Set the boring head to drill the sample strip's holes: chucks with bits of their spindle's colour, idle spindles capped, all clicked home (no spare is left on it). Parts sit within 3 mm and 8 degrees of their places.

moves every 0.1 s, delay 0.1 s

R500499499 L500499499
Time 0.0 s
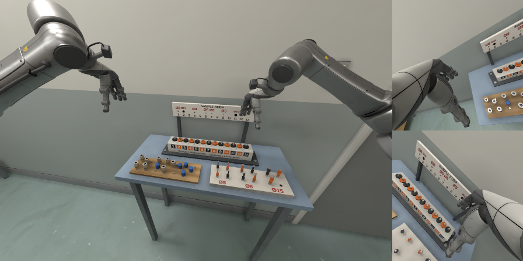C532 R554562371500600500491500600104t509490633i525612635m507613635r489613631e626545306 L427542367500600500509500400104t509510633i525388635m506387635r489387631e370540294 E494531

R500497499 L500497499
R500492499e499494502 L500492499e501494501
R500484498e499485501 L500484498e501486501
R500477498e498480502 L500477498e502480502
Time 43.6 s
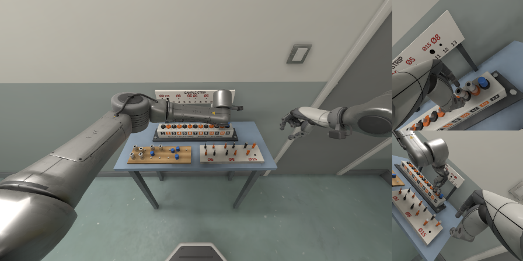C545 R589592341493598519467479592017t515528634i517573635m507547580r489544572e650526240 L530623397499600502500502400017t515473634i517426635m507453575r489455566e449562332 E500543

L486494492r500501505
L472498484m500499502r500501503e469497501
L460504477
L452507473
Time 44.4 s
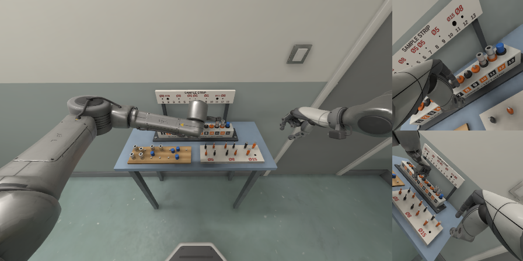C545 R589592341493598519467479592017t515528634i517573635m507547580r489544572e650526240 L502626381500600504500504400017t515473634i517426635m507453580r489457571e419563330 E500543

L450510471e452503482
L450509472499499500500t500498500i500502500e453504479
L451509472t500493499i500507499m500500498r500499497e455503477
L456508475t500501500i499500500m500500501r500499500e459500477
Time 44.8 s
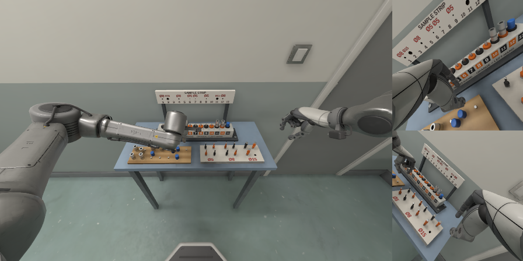C545 R589592341493598519467479592017t515528634i517573635m507547580r489544572e650526240 L482630370500600504500504400016t515472634i517427635m507453580r489457571e398564323 E500543

L463507479t500502500m500500501r500500501e468499480
L474505484t499503501m500500501e478500485
L483504490e486500490
L492501495500500500500
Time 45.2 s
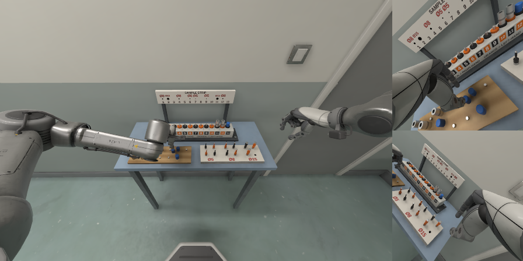C545 R589592341493598519467479592017t515528634i517573635m507547580r489544572e650526240 L469633362500600503500503400017t515473634i516427635m507453580r489456572e384564314 E500543

L497500498
hold
hold
L499506499
L499514498
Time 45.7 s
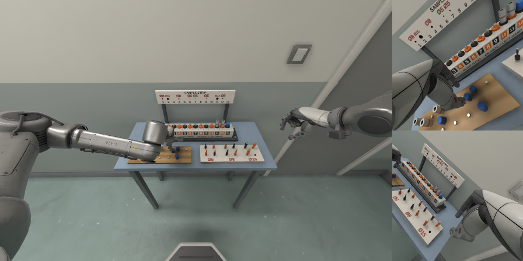C545 R589592341493598519467479592017t515528634i517573635m507547580r489544572e650526240 L468633361500600503500503400016t515472634i516427635m507453580r489457572e382564313 E500543

L499522498
L499523499t500497500i500501500
L499519499t501494500i500504500
L500511499t501494500e503505501
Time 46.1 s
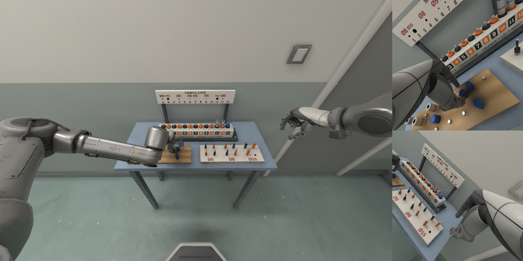C545 R589592341493598519467479592017t515528634i517573635m507547580r489544572e650526240 L467641361500600503500503400016t515472634i516427635m507453580r489457572e383570312 E500543

L499505499t501495500i500504500
Lt501496500i501505500
Lt501496500
Lt500500499i500501500
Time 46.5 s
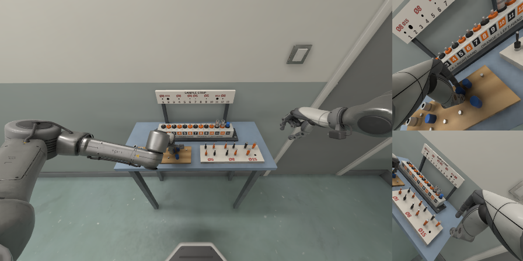C545 R589592341493598519467479592017t515528634i517573635m507547580r489544572e650526240 L468644361500600503500503400007t516465634i517431636m507453580r489457572e384571312 E500543

Lt500496499i500504499m500500499r500500499
Lt501491497i501508497m500500497r500500497
Lt501488497i501511497m500500496
L500498499t501489497r500500497
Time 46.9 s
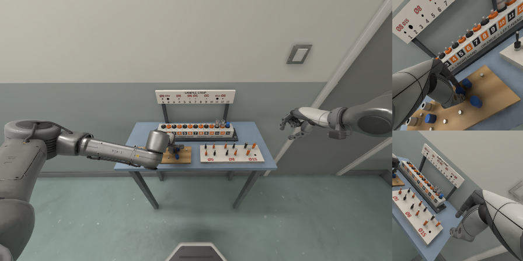C545 R589592341493598519467479592017t515528634i517573635m507547580r489544572e650526240 L468644361500600503500503400006t516465634i517433635m507453579r489456570e384571312 E500543

L500492499t501489497m500500497r500500497
L500484499t501490497m500500497r500500497
L503471502t501490497i502510497m500500497r500500497
L509461505t501490497m500500497r500499497
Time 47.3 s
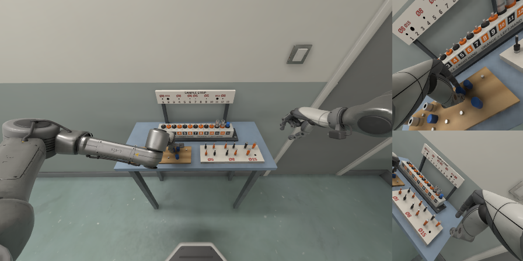C545 R589592341493598519467479592017t515528634i517573635m507547580r489544572e650526240 L468641361500600503500503400005t516464634i517433635m507453575r489456566e383570312 E500543

L521463512502501500500t501490497m500500497r500499497e518480516
L532472519504500500500t500490497m500500497r500499497e530487522
L540482524505500501500t501490497m500500497e538496524
L542488525505500500500t501490497m500499497r500499498e543501523
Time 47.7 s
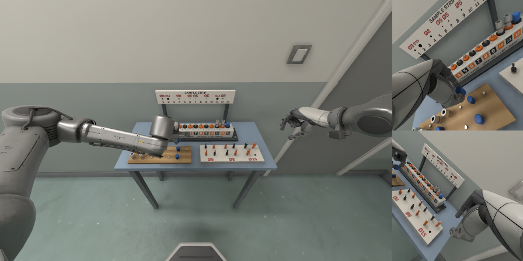C545 R589592341493598519467479592017t515528634i517573635m507547580r489544572e650526240 L476627367500600506500506400005t516464634i517433635m507453571r489455563e390562319 E500543

L543492525505500500500e543504520
L543493525506500500500e545505518
L543493526506500500500e544505515
L543494526506500499500e545503513
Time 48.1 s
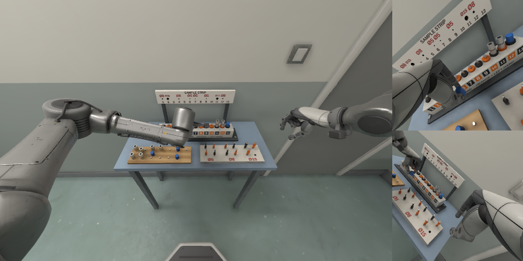C545 R589592341493598519467479592017t515528634i517573635m507547580r489544572e650526240 L494624378499599513500513401005t516464634i517433635m507452568r489454561e408563327 E500543

L543494525506500499500e546501511
L541494524505500499500
L536495522505500499500
L529498518505500500500
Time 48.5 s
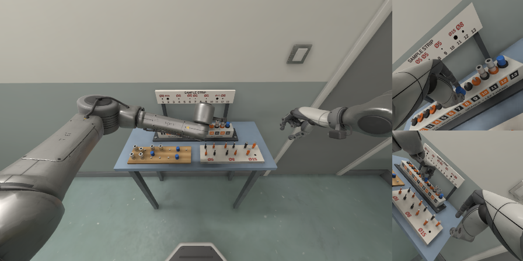C545 R589592341493598519467479592017t515528634i517573635m507547580r489544572e650526240 L511622388499598518500518402005t516464634i517433635m507452568r489454561e427563332 E500543

L519501511
L510504505503501499500
L503503502
hold
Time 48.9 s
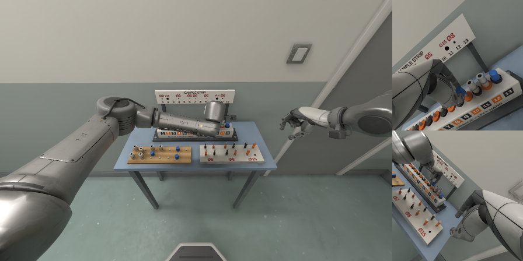C545 R589592341493598519467479592017t515528634i517573635m507547580r489544572e649526240 L522622395499597523500523403005t516464634i517433635m507452568r489454561e437565332 E500543

hold
hold
L498501499
L498503498
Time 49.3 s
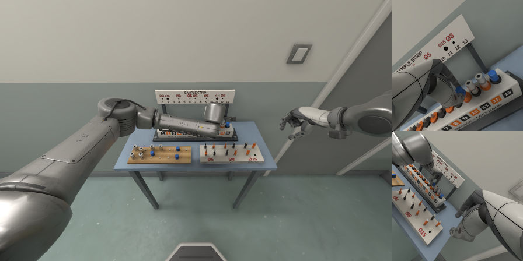C545 R589592341493598519467479592017t515528634i517573635m507547580r489544572e650526240 L522622395500597524500524403005t516464634i517433635m507452568r489454561e437566332 E500543

L498503499
L499503499
L499502500
L499501501499499500500
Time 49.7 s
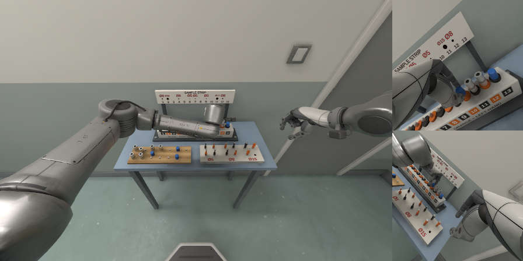C545 R589592341493598519467479592017t515528634i517573635m507547580r489544572e650526240 L522624395500597524500524403005t516464634i517433635m507452568r489454561e437567332 E500543

L499501503492499500500
L499500503486500500500e509489502
L499499502489500500500
hold
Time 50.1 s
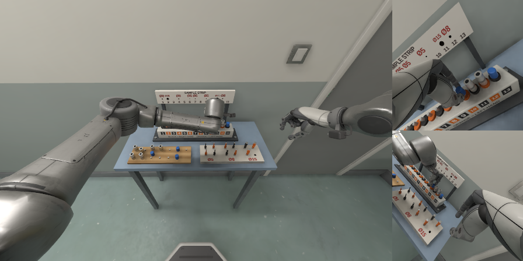C545 R589592341493598519467479592017t515528634i517573635m507547580r489544572e650526240 L522625396500599511500511401005t516464634i517433635m507452568r489454561e439565332 E500543

hold
hold
hold
L499504500496500500500t502488496i502513495r500499500
L499508501493500500500t503480493i503520492
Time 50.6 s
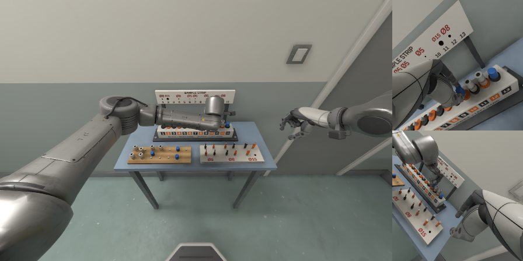C545 R589592341493598519467479592017t515528634i517573635m507547580r489544572e650526240 L522625396499600510500510400005t516464634i517433635m507452568r489454561e439564332 E500543

L499509500t503479493i503521492
L499508499t503479492
L499508499t503479493
L499509499499500500500t502479493
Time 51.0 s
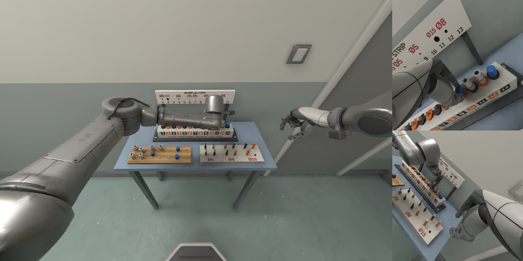C545 R589592341493598519467479592017t515528634i517573635m507547580r489544572e650526240 L522628397499600504500504400004t516463634i517434635m507452568r489453561e441565332 E500543

Lt502480493
Lt502480493
L499504499t502480493
L498499499t502480493
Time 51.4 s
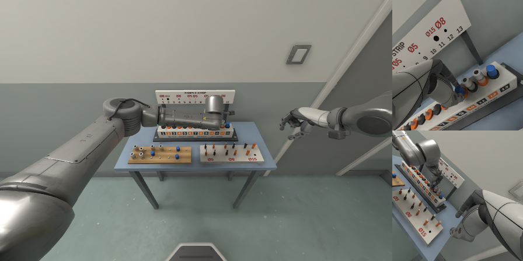C545 R589592342493598520467479592017t515528634i517573635m507547580r489544572e650527241 L522629397500600503500503400004t516463634i517434634m507452568r489453561e441566333 E500543

L499497499t502479493
L499495499t502479493
L499494499t502479492
Lt503479492
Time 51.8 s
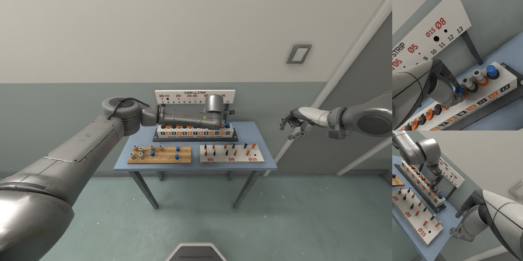C545 R589592341493598519467479592017t515528634i517573635m507547580r489544572e650527240 L522628396499600503500503400004t516463634i517434635m507452568r489453561e441565332 E500543

Lt503479492
Lt503479492
Lt502484495i503515495
Lt501494499i501505499
Lt500501500i500499500
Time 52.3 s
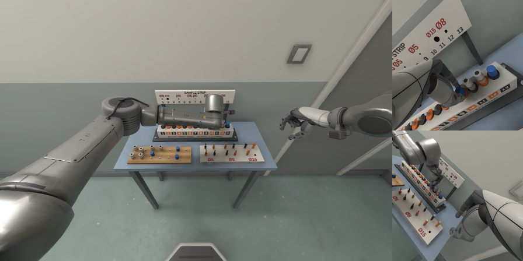C545 R589592341493598519467479592017t515528634i517573635m507547580r489544572e650526240 L522628396499600503500503400004t516464634i517434635m507452568r489453561e440565332 E500543

hold
Lt500500499
Li500499500
Lt500502500i500497500
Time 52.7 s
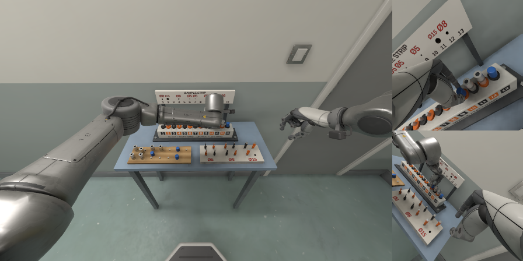C545 R589592341493598519467479592017t515528634i517573635m507547580r489544572e650526240 L522627396499600503500503400008t516466634i517432635m507452568r489453561e440565332 E500543

Lt499507500i499494500m500500502r500501503
Lt499507500m500500505r500502506
Lt499504500m500500506r500503507
L498498498m500500504r500502506
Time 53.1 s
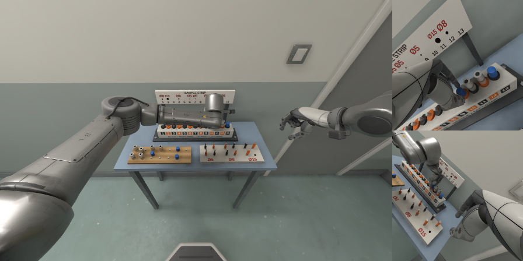C545 R589592341493598519467479592017t515528634i517573635m507547580r489544572e650526240 L522627396499600503500503400016t515472634i516427635m507452570r489455564e440565332 E500543

L496493497m500502505r500501504
L490488495m499501505r500500503
L476490488m499500505e475492500
L462496482m500500502e461494498
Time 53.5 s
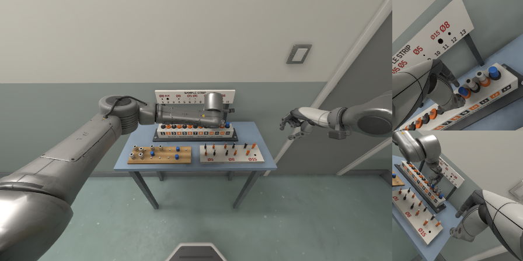C545 R589592341493598519467479592017t515528634i517573635m507547580r489544572e650526240 L520625395499600503500503400017t515473634i516426635m507454577r489457570e438563332 E500543

L453502478m500499502e452499494
L450505477e449502490
L450505477e452503488
L450506477m500500501e452502485
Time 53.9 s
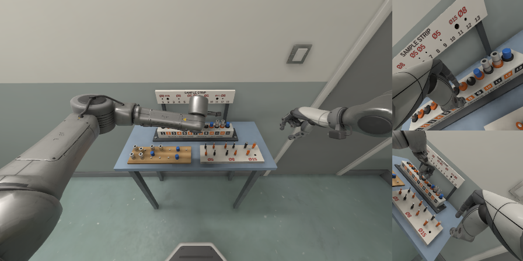C545 R589592341493598520467479592017t515528634i517573635m507547580r489544572e650526240 L503624388500600504501504400017t515473634i516425635m507453579r489457571e419562330 E500543

L450506477e452501482
L450506476e454500480
L450506476e454498477
L450506477e456497475
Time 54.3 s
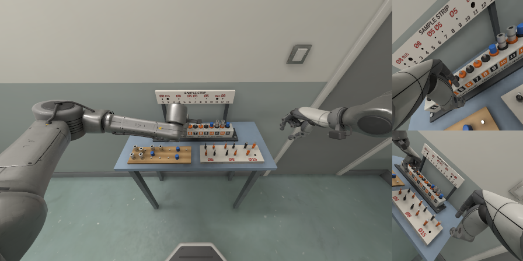C545 R589592341493598519467479592017t515528634i517573635m507547580r489544572e650526240 L483627378500600504500504400017t515473634i516425635m507453580r489457571e398563323 E500543

L450505477e458496473
L451506477e459497470
L457507480e464497471
L465507484e473498476
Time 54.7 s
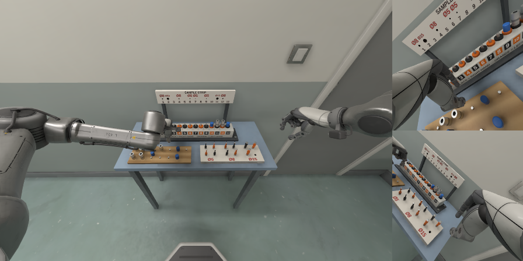C545 R589592341493598519467479592017t515528634i517573635m507547580r489544572e650526240 L462629369500600504500504400017t515473634i516425635m507453580r489457571e380561311 E500543

L477508489500500500500e482501483
L487507493e491501491
L494504497
hold
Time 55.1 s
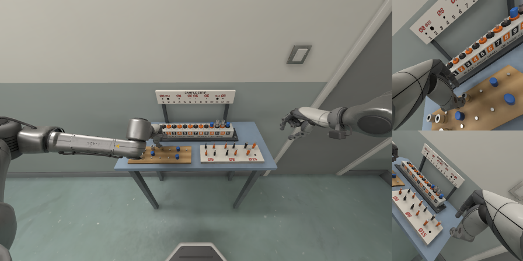C545 R589592341493598519467479592017t515528634i517573635m507547580r489544572e650527240 L452633365500600504500504400017t515473634i516425635m507453580r489457571e372561304 E500543

hold
hold
L500504498
L500510498
L500515498
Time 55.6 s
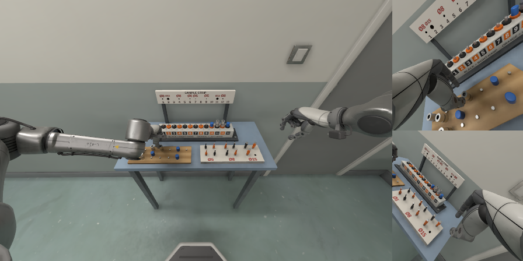C545 R589592341493598519467479592017t515528634i517573635m507547580r489544572e650526240 L451634364500600504500504400017t515473634i516425635m507453580r489457571e371562303 E500543

L500517499t500498500i500501500
L499513499t501495500i500504500
L499508499
Lt501496500i500504500
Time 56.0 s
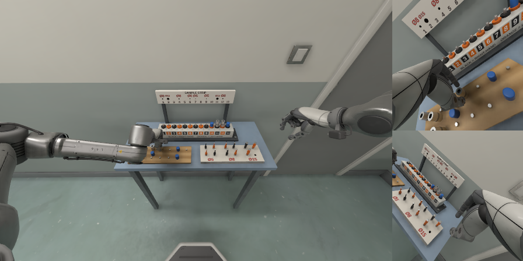C545 R589592341493598519467479592017t515528634i517573635m507547580r489544572e650526240 L451640364500600503500503400015t515471634i516426635m507453580r489457571e372566303 E500543

L500501499t500496500i500505500
hold
L499499499t500496500i500505500
Lt500499500i500501500
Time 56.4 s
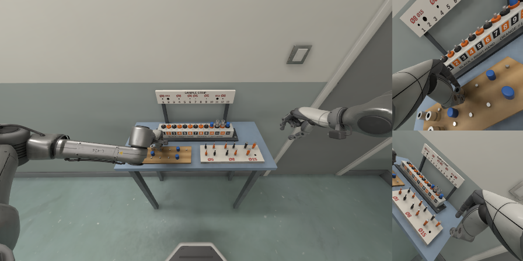C545 R589592341493598519467479592017t515528634i517573635m507547580r489544572e650526240 L452641364500600503500503400007t516466634i516432636m507453580r489457571e372567303 E500543

Lt500495498i501505498m500500499r500500499
Lt501491497i502509497m500500496r500500497
Lt501489497i502511497
Lt501489497m500500496r500500497
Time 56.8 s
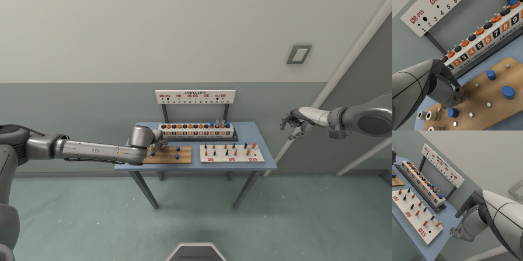C545 R589592341493598519467479592017t515528634i517573635m507547580r489544572e650526240 L451641364500600503500503400006t516465634i517433635m507453578r489457569e372567303 E500543

L500495499t501489497m500500497r500500497
L500488499t501490497m500500497r500500497
L505479502t501490497m500500497r500500497
L515471506501501500500e510483513
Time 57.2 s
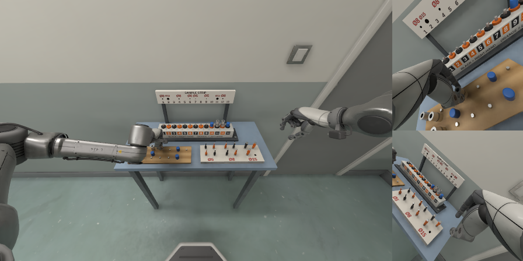C545 R589592341493598519467479592017t515528634i517573635m507547580r489544572e650526240 L452638364500600504500504400005t516465634i517433635m507453574r489457565e372566303 E500543

L528471512503500500500t501490497m500500497r500499497
L539478518504500500500
L544485521504500500500t501490497m500500497r500499498
L546488521504500500500e540503529
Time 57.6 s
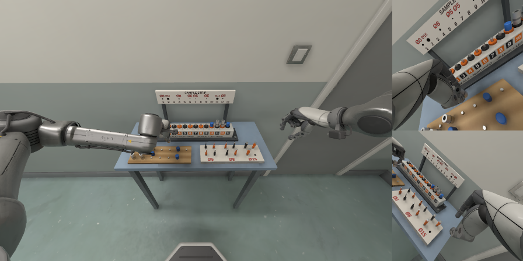C545 R589592341493598519467479592017t515528634i517573635m507547580r489544572e650527240 L465628371500600507500507400005t516464634i517433635m507453571r489456562e379562311 E500543

L546489520505500500500t501490497m500499498r500499499e542503527
L546489520505500500500e544503525
L546488521505500500500e544502522
L546488521505500500500t501490497m500499499r500499499e544502519
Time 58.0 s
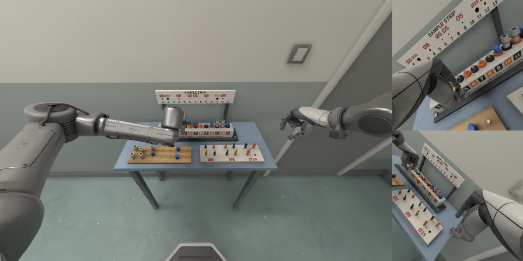C545 R589592341493598519467479592017t515528634i517573635m507547580r489544572e650526240 L484624380499599513500513401006t516464634i517433635m507452568r489455561e397563322 E500543

L545489521506500500500e546501517
L545489521506500500500
L542490519505500499500
L536493516504500499500
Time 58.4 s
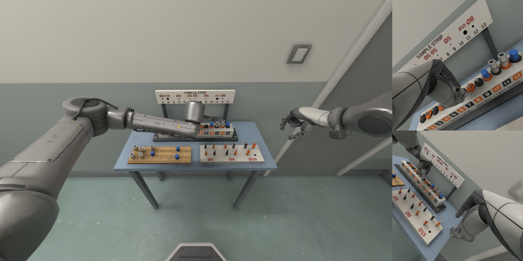C545 R589592341493598519467479592017t515528634i517573635m507547580r489544572e650526240 L504620389499598520500520402006t516464634i517433635m507451568r489454560e416563329 E500543

L526496512
L515500508503500500500e518502502
L506502503e510502501
L501501500e504502500
